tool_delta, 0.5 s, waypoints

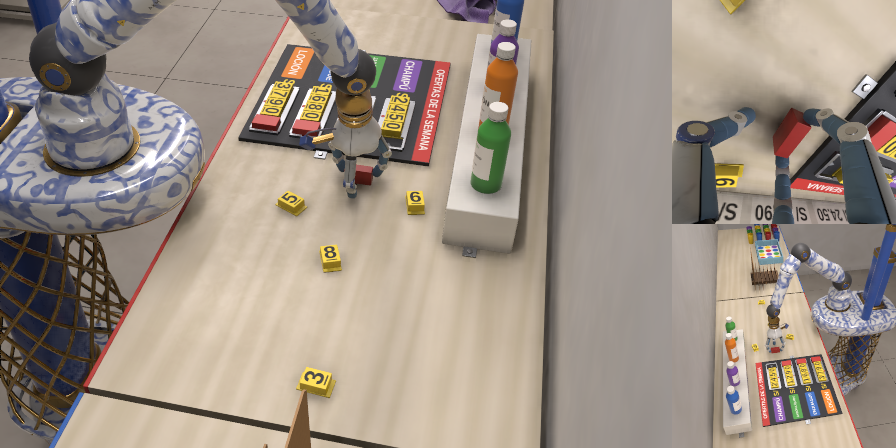R 38 919 1127, 5 98 17, 24 -18 96, 61, tips 0 -45 147, 32 16 150, -32 16 150. Base. Camera 945, 0 68 73, 100 0 0

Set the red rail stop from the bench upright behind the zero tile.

R500501481508500500485t500500500i489497498m511497498 B500500500
